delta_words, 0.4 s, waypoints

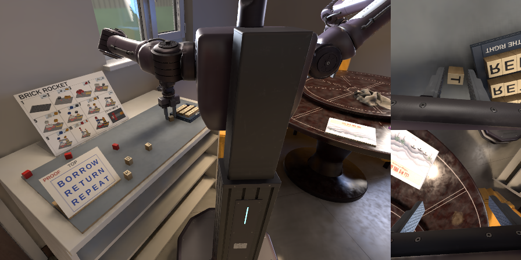R 603 303 967, 0 100 0, -100 0 -3, 110. L -146 545 1009, 1 100 0, 82 -1 58, 38. Base. Camera 582, -1 53 85, 100 1 0

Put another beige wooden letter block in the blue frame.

R right 0 L right 0 close 35 B500500500
